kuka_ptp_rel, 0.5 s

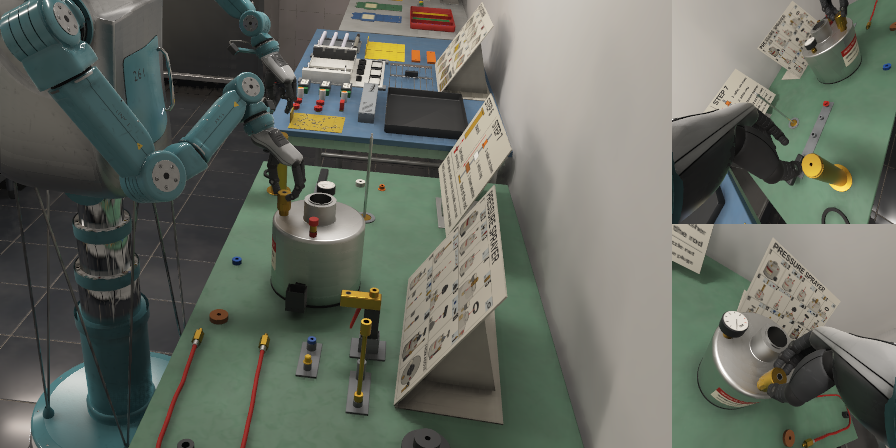R joints 32 -2 -58 100 -15 -114 79, 414 -10 218, 0 0 -100, 86 -50 0, 23, tips 14 27 124, 24 64 125, 6 65 125. L joints 41 102 -73 118 99 -19 -25, 330 425 250, 0 0 -100, -87 50 0, 18, tips 15 -24 124, 15 -70 125, 6 -44 74. Torso joints 395. Base. Camera 607 -1321 868, -5 88 -48, 99 10 6

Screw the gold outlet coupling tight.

R: PTP_REL {A1 -0.10, A2 1.02, A3 -0.13, A4 1.21, A5 0.87, A6 1.20, A7 -1.40}
R: GRIP(25.2)
R: SET_thumb({thumb_x -2.5, thumb_y -16.9, thumb_z 4.1})
R: SET_index({index_x 1.0, index_y 8.3, index_z 2.1})
R: SET_middle({middle_x 0.4, middle_y 7.8, middle_z 2.6})
L: PTP_REL {A1 -0.02, A2 0.00, A3 0.03, A4 0.03, A5 -0.11, A6 -0.01, A7 0.12}
L: GRIP(18.0)
